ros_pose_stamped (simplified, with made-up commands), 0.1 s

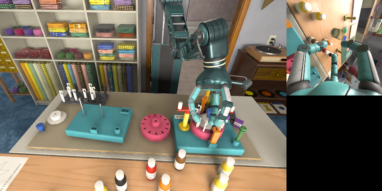R 715 176 239, 71 -4 -70, 59 -50 63, 43, tips 0 -30 152, 26 15 153, -26 15 153. Base. Camera 1066 59 559, -79 -17 -59, -21 98 0
pose: {position: {x: 0.7155, y: 0.1765, z: 0.2393}, orientation: {x: 0.802, y: 0.455, z: 0.327, w: 0.208}}
gripper: {position: 0.0431}
thumb: {thumb_x: 0.0000, thumb_y: -0.0300, thumb_z: 0.1523}
index: {index_x: 0.0259, index_y: 0.0149, index_z: 0.1526}
middle: {middle_x: -0.0257, middle_y: 0.0149, middle_z: 0.1526}
base: {forward: 0.0000, left: 0.0000, turn_left: 0.000}

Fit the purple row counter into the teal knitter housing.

pose: {position: {x: 0.6862, y: 0.2187, z: 0.2232}, orientation: {x: 0.845, y: 0.420, z: 0.292, w: 0.159}}
gripper: {position: 0.0429}
thumb: {thumb_x: 0.0000, thumb_y: -0.0299, thumb_z: 0.1521}
index: {index_x: 0.0258, index_y: 0.0148, index_z: 0.1519}
middle: {middle_x: -0.0258, middle_y: 0.0148, middle_z: 0.1519}
